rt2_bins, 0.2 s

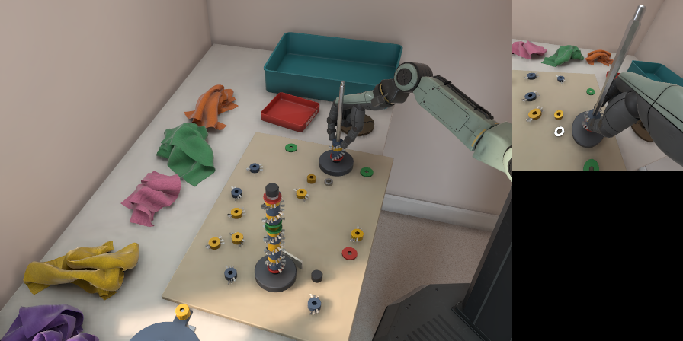R 198 -473 105, 35 4 -94, 16 -99 2, 12, tips 20 34 149, 21 76 150, 8 54 76, -13 52 67. Camera 879 333 960, -34 -65 -68, -86 50 -5

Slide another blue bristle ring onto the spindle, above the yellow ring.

0 128 128 128 128 128 128 255 128 124 129 127 132 130 128 128 128 128 128 128
